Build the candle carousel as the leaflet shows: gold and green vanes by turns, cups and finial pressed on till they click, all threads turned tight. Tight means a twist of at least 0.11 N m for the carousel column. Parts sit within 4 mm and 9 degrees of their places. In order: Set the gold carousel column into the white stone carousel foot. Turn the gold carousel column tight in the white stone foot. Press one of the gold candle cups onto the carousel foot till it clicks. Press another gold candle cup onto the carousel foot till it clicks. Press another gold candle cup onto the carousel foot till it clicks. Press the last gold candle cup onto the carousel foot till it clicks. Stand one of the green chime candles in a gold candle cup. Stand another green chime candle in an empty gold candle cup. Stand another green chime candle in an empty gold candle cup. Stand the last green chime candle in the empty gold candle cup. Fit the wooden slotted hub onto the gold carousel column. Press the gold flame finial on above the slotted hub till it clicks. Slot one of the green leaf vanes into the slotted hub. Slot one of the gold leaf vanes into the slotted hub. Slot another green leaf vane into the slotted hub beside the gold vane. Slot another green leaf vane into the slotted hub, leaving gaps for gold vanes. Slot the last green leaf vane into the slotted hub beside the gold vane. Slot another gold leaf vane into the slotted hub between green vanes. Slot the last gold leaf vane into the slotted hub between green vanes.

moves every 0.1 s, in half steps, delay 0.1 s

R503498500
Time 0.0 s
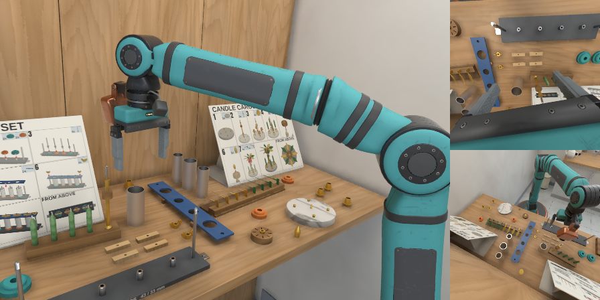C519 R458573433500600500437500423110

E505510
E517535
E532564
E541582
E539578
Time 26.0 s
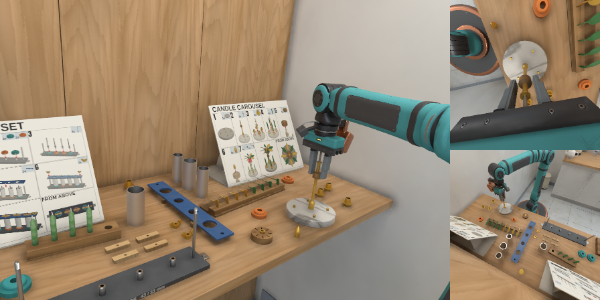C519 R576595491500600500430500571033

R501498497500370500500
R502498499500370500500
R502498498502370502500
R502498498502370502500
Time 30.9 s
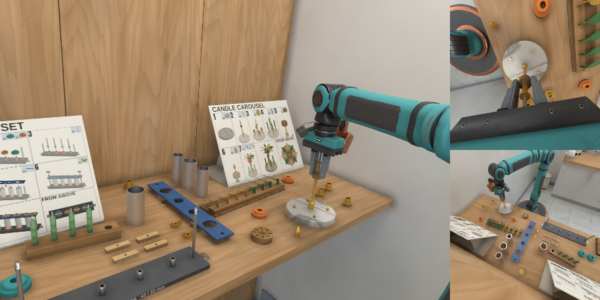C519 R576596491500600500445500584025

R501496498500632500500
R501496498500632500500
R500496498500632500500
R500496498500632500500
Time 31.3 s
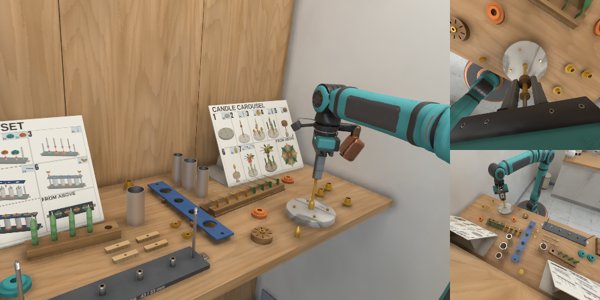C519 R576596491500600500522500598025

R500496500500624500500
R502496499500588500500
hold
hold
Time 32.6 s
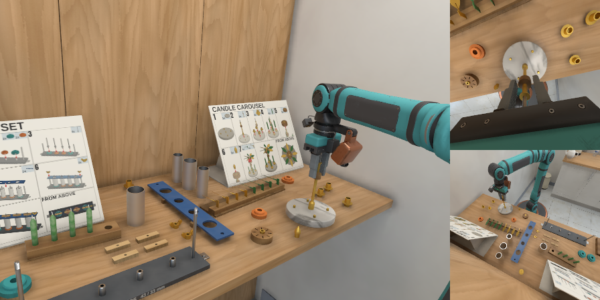C519 R576595491500600500578500562033

R501500498500418500500
R501498499501390499500
R500498500502376499500
R501498497502372499500
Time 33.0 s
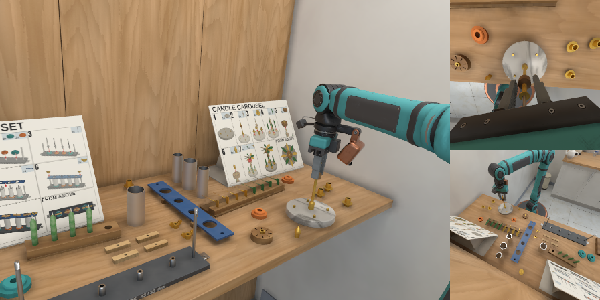C519 R576596491500600500547500588033

R499498498500370500500
R500498498500370500500
R500498498500370500500
R501498496500370500500
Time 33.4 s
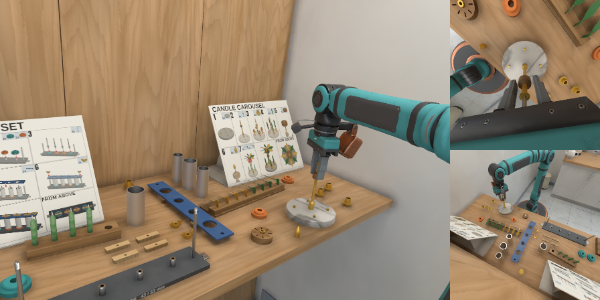C519 R576596491500600500472500596033

R502498496500370500500
R501498498502372501500
R502498499501372502500
R502496499500372500500
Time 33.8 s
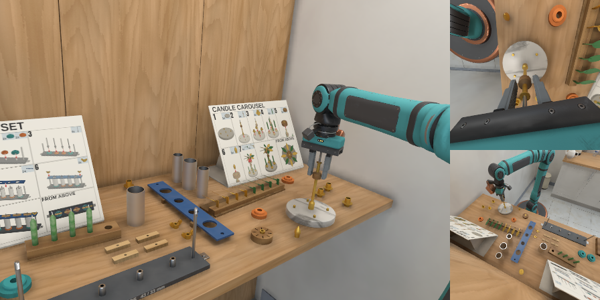C519 R576596491500600500412500548033

R501496497502370499500
R502498498502370500500
R502498496500370500500
R501498498500370500500
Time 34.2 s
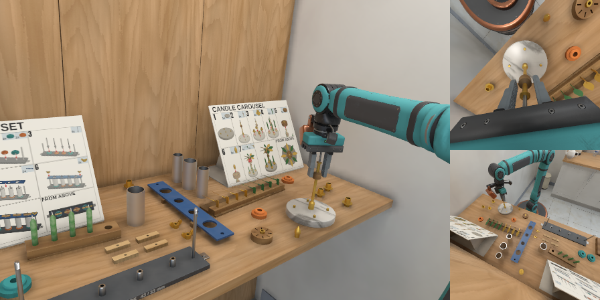C519 R576596491500600500404500472033

R500498500500370500500
R501498498500370500500
R502498499500372500500
R501498497500372500500
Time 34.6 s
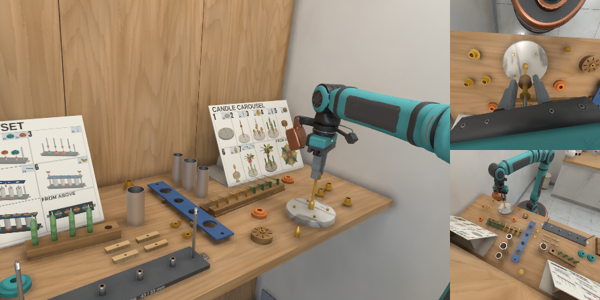C519 R576596491500600500452500412033

R501498497500372500500
R502498498500370500500
R502498498500370500500
R500498500500370500500
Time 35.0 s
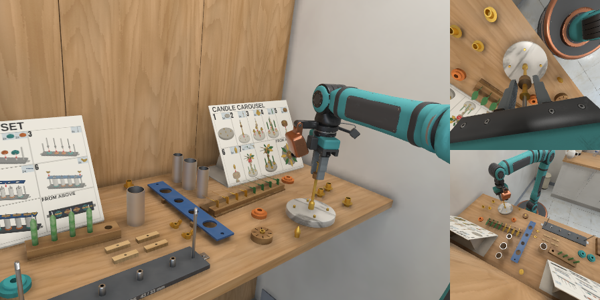C519 R576596491500600501527501404033

R501498498500370500500
R501498498500370500500
R500498497500372500500
R501498497500394500500
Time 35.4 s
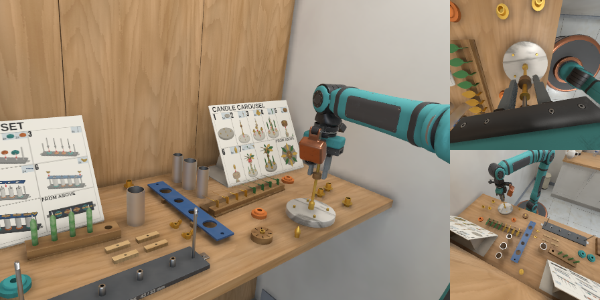C519 R576596491500600500587501451033

R499498498499436498500
hold
hold
R502498498500500500467
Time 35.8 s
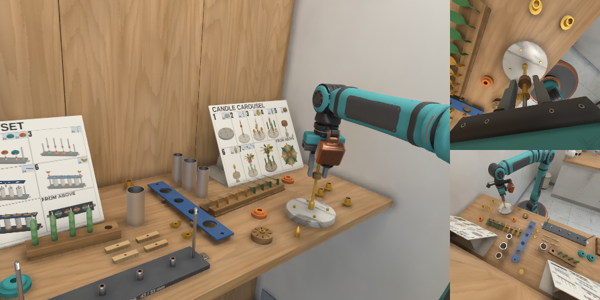C519 R576596491500600500600500497033

hold
hold
hold
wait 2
R502498498500544500500
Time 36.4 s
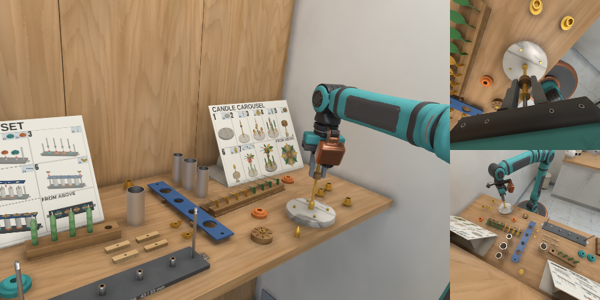C519 R576596491500600500600500497025

R502498498500588500500
R502498498500624500500
R501498498500626500500
R502498499500602500500
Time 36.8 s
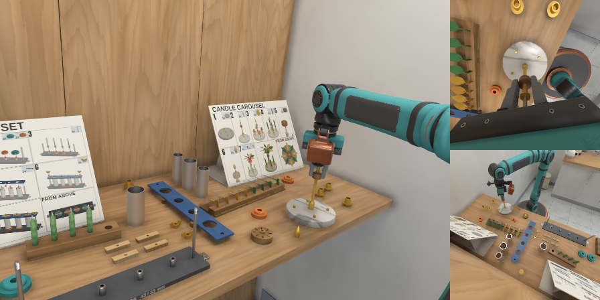C519 R576596491500600500591500457025

R502498499500574500500
R501498499500552500500
R501498498500546500500
R501498498500544500500
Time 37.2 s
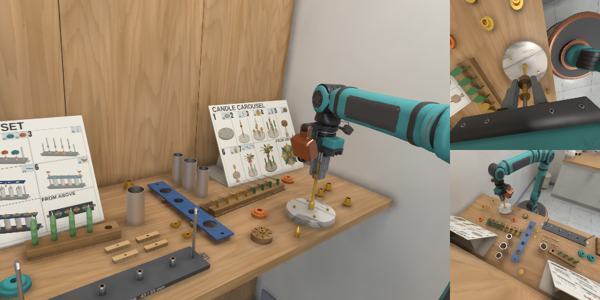C519 R576596491500600500557500418025

R501498498500548500500
R501498498500572500500
R501498498500600500500
R501498498500622500500
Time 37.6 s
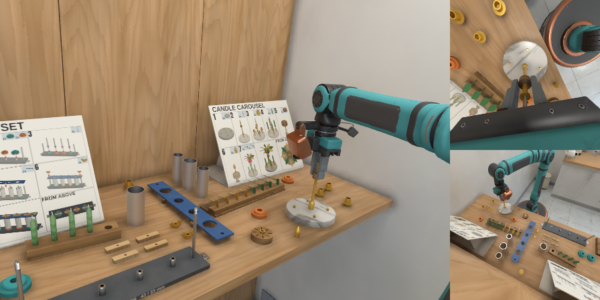C519 R576596491500600500529500404025

R500498498500626500500
R502498498500602500500
R502498499500574500500
R502498499500552500500
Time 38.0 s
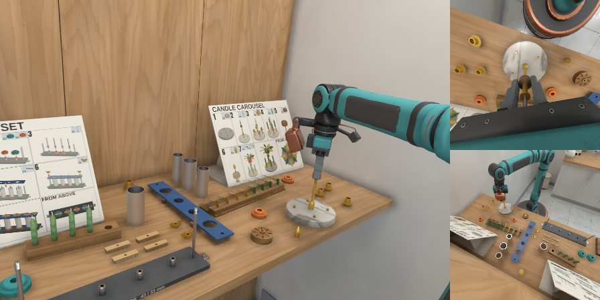C519 R576596491500600500459500409025

R502498499500546500500
R502498499500544500500
R502498499500548500500
R501496499500572500500
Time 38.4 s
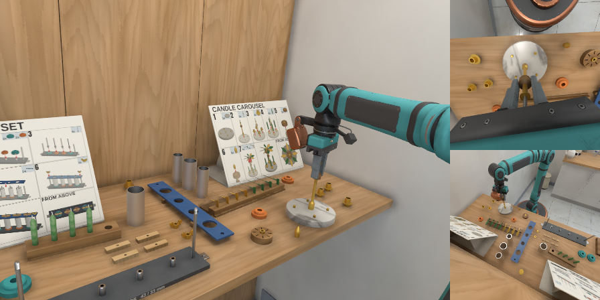C519 R576596491500600500434500425025

R501496499500602500500
R501496498500622500500
R501496498500630500500
R501496498500632500500
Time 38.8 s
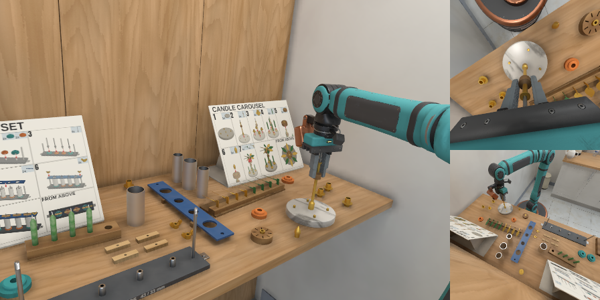C519 R576596491500600500405500470025

R502496500500628500500
R502496500500602500500
R502496499500574500500
R502496499500552500500
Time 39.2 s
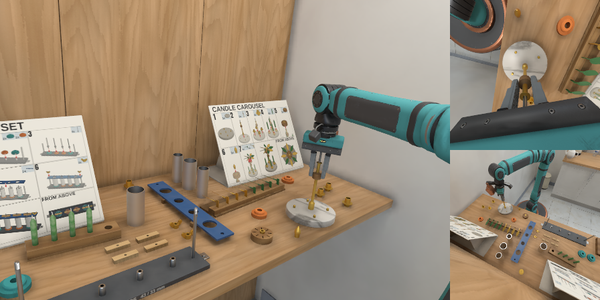C519 R576596491500600500410500543025

R502496499500546500500
R502496499500544500500
R502496499500548500500
R501496499500572500500
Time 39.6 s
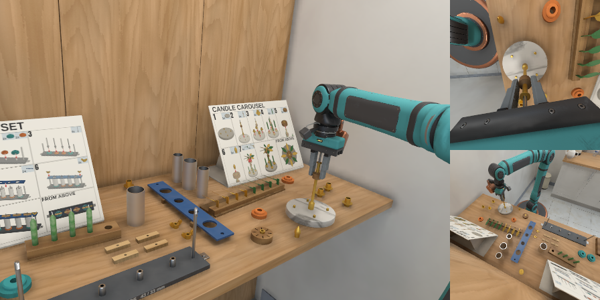C519 R576596491500600500427500568025

R501496499500600500500
R501496498500622500500
R503496499500630500500
R502496499500632500500
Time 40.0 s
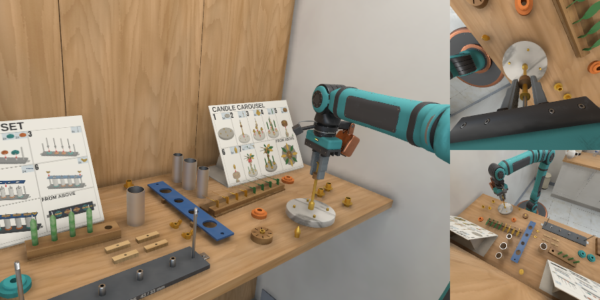C519 R576596491500600500472500596025

R502496498500628500500
R502496498500602500500
R501496497500574500500
R502496499500552500500
